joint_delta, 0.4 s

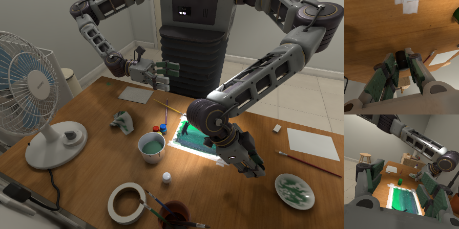R joints 67 49 -89 108 -2 32 -110, 497 51 192, -1 100 -1, 100 1 0, 81. L joints 85 33 -101 68 62 -105 -44, 664 373 70, -11 64 -76, -98 -18 0, 25. Torso joints 258. Camera 962 266 525, -63 -30 -72, -40 92 -3

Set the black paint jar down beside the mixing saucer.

L484486492482488510500475
